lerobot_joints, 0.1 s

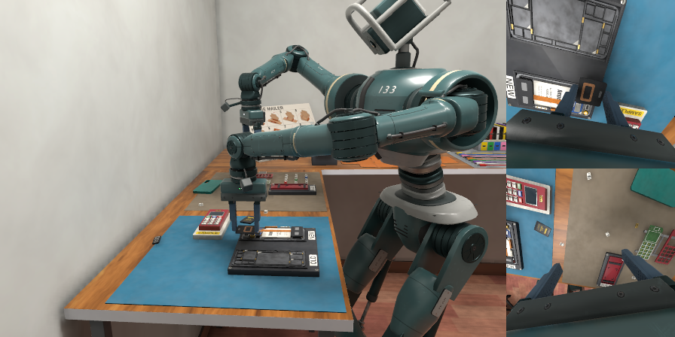R joints -19 121 20 122 -66 73 -141, 362 -324 199, 1 0 -100, 0 -100 0, 110. L joints 86 12 -97 78 -92 81 -49, 495 11 56, 0 0 -100, 90 -43 0, 47. Torso joints 376. Base. Camera 756 898 429, -30 -92 -23, -95 32 -4
{"right_j1.pos": -19.0, "right_j2.pos": 121.1, "right_j3.pos": 19.7, "right_j4.pos": 121.6, "right_j5.pos": -65.5, "right_j6.pos": 73.0, "right_j7.pos": -141.4, "right_grip.pos": 100, "left_j1.pos": 86.2, "left_j2.pos": 12.0, "left_j3.pos": -97.3, "left_j4.pos": 77.7, "left_j5.pos": -92.1, "left_j6.pos": 81.3, "left_j7.pos": -49.4, "left_grip.pos": 42, "t1.pos": 375.6, "forward.pos": 0.0, "left.pos": 0.0, "turn_left.pos": 0.0}

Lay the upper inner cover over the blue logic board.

{"right_j1.pos": -19.1, "right_j2.pos": 121.1, "right_j3.pos": 19.8, "right_j4.pos": 121.5, "right_j5.pos": -65.5, "right_j6.pos": 73.0, "right_j7.pos": -141.4, "right_grip.pos": 100, "left_j1.pos": 87.1, "left_j2.pos": 9.2, "left_j3.pos": -98.5, "left_j4.pos": 80.1, "left_j5.pos": -91.4, "left_j6.pos": 80.8, "left_j7.pos": -44.3, "left_grip.pos": 40, "t1.pos": 375.7, "forward.pos": 0.0, "left.pos": 0.1, "turn_left.pos": 0.0}
